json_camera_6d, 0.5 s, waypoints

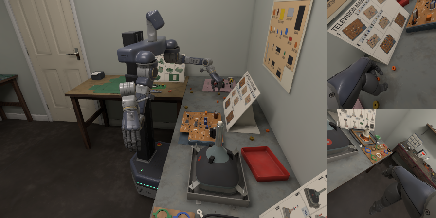R -119 143 881, 6 89 46, 14 45 -88, 96, tips 15 -12 123, 21 106 124, 4 106 125, -13 107 122, -28 104 102. L 432 -157 1598, 5 89 45, -64 -32 70, 14, tips 15 -26 125, 15 -67 125, 6 -44 74, -10 -40 66, -21 -39 60. Base. Camera 1443, -6 -89 -46
{"right": {"position": [-0.119, 0.143, 0.881], "rotation": [0.988, -0.118, 0.099, 0.142, 0.447, -0.883], "gripper": 0.096, "thumb": [0.015, -0.012, 0.123], "index": [0.021, 0.106, 0.124], "middle": [0.004, 0.106, 0.125], "ring": [-0.013, 0.107, 0.122], "little": [-0.028, 0.104, 0.102]}, "left": {"position": [0.432, -0.157, 1.598], "rotation": [-0.768, 0.327, -0.551, -0.638, -0.319, 0.700], "gripper": 0.014, "thumb": [0.015, -0.026, 0.125], "index": [0.015, -0.067, 0.125], "middle": [0.006, -0.044, 0.074], "ring": [-0.010, -0.040, 0.066], "little": [-0.021, -0.039, 0.060]}, "base": [0.000, 0.000, 0.000]}

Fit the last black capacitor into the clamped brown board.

{"right": {"position": [-0.119, 0.143, 0.881], "rotation": [0.988, -0.118, 0.100, 0.142, 0.447, -0.883], "gripper": 0.096, "thumb": [0.015, -0.012, 0.123], "index": [0.021, 0.106, 0.124], "middle": [0.004, 0.106, 0.125], "ring": [-0.013, 0.107, 0.122], "little": [-0.028, 0.104, 0.102]}, "left": {"position": [0.477, -0.227, 1.776], "rotation": [-0.727, 0.353, -0.589, -0.684, -0.299, 0.665], "gripper": 0.014, "thumb": [0.015, -0.027, 0.124], "index": [0.015, -0.068, 0.125], "middle": [0.006, -0.043, 0.074], "ring": [-0.010, -0.040, 0.066], "little": [-0.021, -0.039, 0.060]}, "base": [0.000, 0.000, 0.000]}
